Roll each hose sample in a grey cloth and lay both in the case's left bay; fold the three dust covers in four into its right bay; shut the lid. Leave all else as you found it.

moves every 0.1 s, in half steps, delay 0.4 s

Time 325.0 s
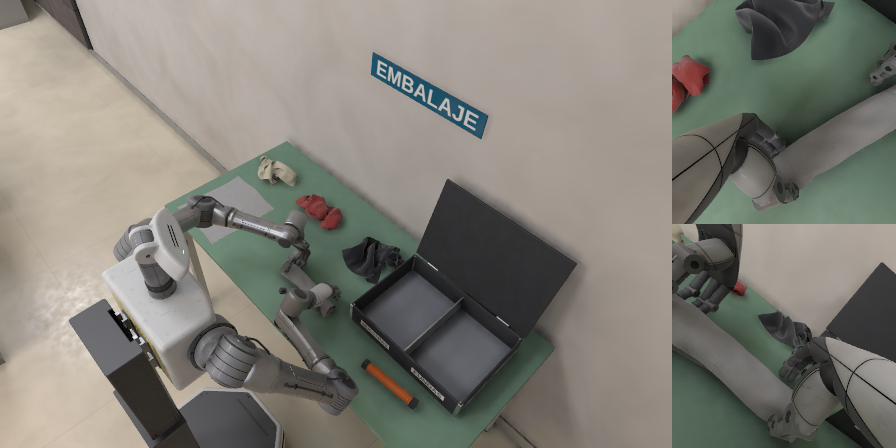C548 R500894503516598515570478568057t513514633i525587636m506588636r488588631e508850396 L468892539456579458443439445033t514477634i524428635m507428636r489435631e386826554

R487500489510504490500t501504500i500495500m500495500r500495500e490510493 Lt503473493
R490500490510504490500t501506500i500494500m500493500r500494500e493508493 Lt503473493
R494500495510502490500t501508500i500491500m500491500r500491500 Lt503473493
R496500498510500490500t502510500i500490500m500490500r500490500 Lt503473493
R498502497509500489500t502511500i500494500m500494500r500490500 Lt503473493
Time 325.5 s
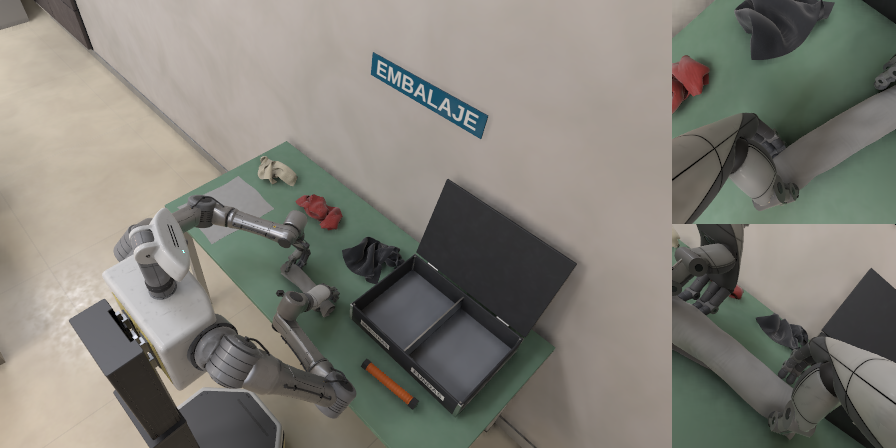C548 R498893502522595520570470564047t513519634i525582636m506582636r488583631e506852394 L468892539456579458443439445033t514477634i524428635m507428636r489435631e386826554

R498502497507500490500t500502500i500493500m500494500r500495500 Lt503473493
Rt501505499i500495499m500496499r500495500 Lt503473493
Rt501515497i499489498m500492498r500494500 Lt503473493
Rt503524494i498486496m500491497 Lt503473493
Rt503527493i498484495m500490496 Lt503473493
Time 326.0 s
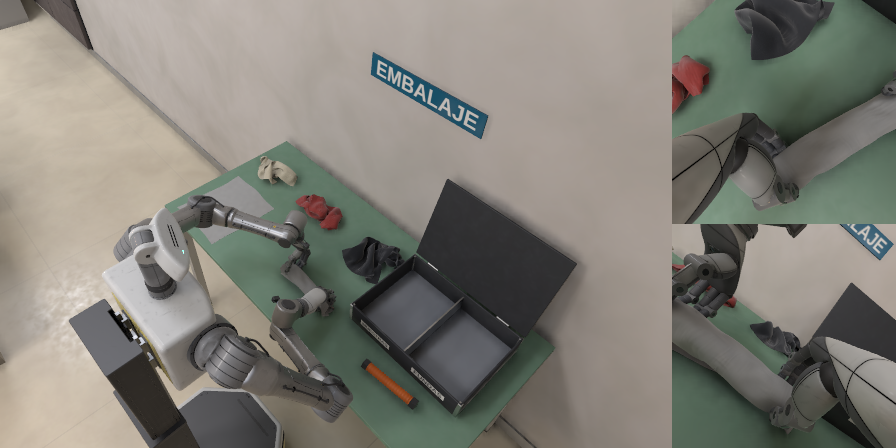C548 R498893501531591528567458561036t514523635i525575636m506575637r488571632e504854392 L468892539456579458443439445033t514477634i524428635m507428636r489435631e386826554

Rt503527493 Lt503473493
Rt503527493 Lt503473493
Rt503527493 Lt503473493
Rt503527493 Lt503473493
Rt503527493 Lt502475494i499513497m500508497r500499500
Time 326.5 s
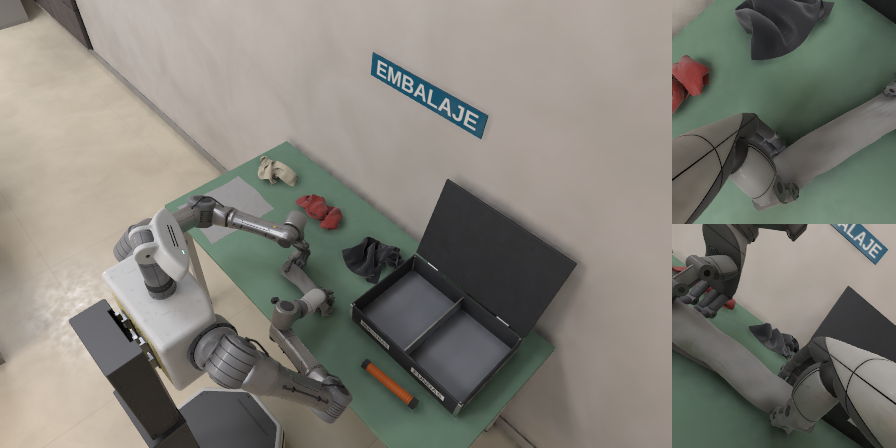C548 R498893501532590529567457561035t514522635i525573636m507574636r488568632e504855392 L468892539456579458443439445033t514477634i524429635m507428636r489435631e386826554

Rt503527493 L498498497t501485497i500504499m500501499r500493501
Rt503527493 L497496495502502499500t500499499i500493500m500492499r500488500
Rt503527493 L497496495t499506500i500488500m500488500r500483500
R499500498498500504500t503527493 L497496495502504499500t499508500i500488500m499488500r500485499
R503500500493500510500t503527493 L497496495m500493500
R506500501488500514500t503527493r500494498 L495496496500502497500t500499500i500501500m500501500r500499500
R504498502486500515500t503527493 L495496496504502495500t500501500i500500499m500501500r500499500
R505498504486500515500t503527493e514486517 L498496497507502493500t499504500i500497500m500497500r500496500
R505498504485500518500t503527493 L500496497510500490500i500495500m500495500
